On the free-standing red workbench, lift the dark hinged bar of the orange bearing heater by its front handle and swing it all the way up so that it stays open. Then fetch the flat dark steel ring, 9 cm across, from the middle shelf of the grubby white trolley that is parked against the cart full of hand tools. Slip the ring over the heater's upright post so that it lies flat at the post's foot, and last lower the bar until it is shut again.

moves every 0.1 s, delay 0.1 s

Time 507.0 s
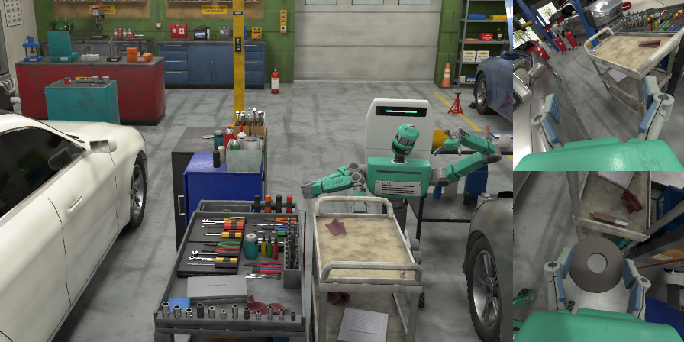C520 R652834999498570429400500502076e582827999 L760740993448526418420519557116e856763999

R506468519e497467500
R505478513e499480500
R503488506501499499500e500491500
R501494502
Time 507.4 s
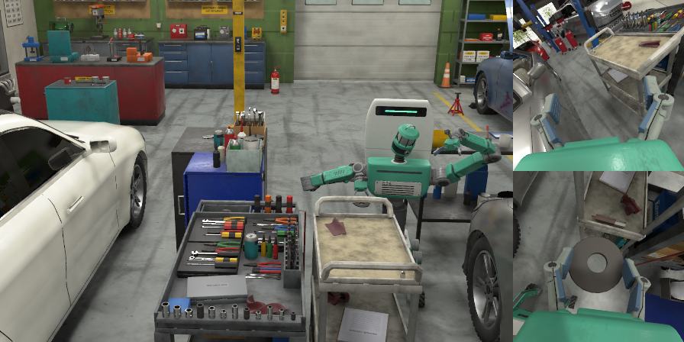C520 R654825999499571429400500502076e582818999 L760740993448526418420519557116e856763999

R500497501500500500500
hold
hold
hold
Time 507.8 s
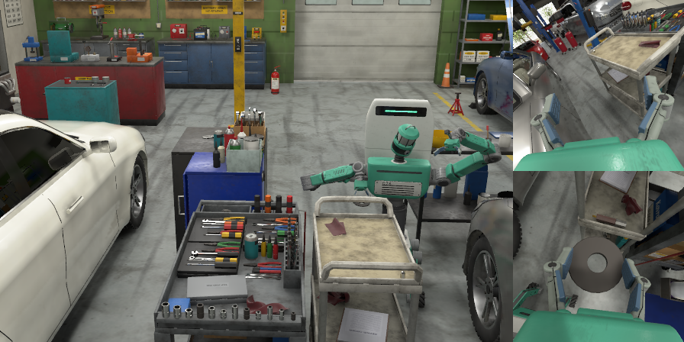C520 R654824999499571429400500502076e582817999 L760740993448526418420519557116e856763999

R500496501 L500496501
R500493501e500495500 L500493501e499495499
R500488501e500490500 L500489502e499491499
R500484501e500486500 L501485502e500487499
R500482501e500484499 L501482502e500484498
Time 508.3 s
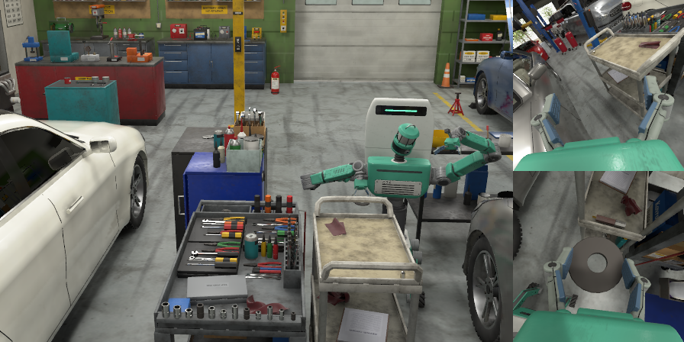C520 R654821999499571429400500502076e582814999 L760737993448526418420519557116e855759999

R500478501e500481499 L501478501e499480498
R501474501e501478499 L500475501e498478499
R501471501e501476498 L500472501e497477499
R500473501e501477499 L500473501e497477499
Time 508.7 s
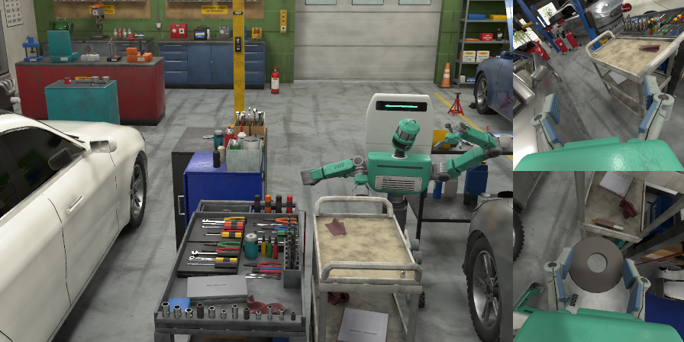C520 R654812999499571429400500502076e582804999 L760728993448526418420519557116e855750999

R500476501e500479499 L500476501e499479499
R500478501e500480500 L500479502e500480499
R501478501e500480499 L501478502e500480499
R501477502e500479499 L501477501e499479499
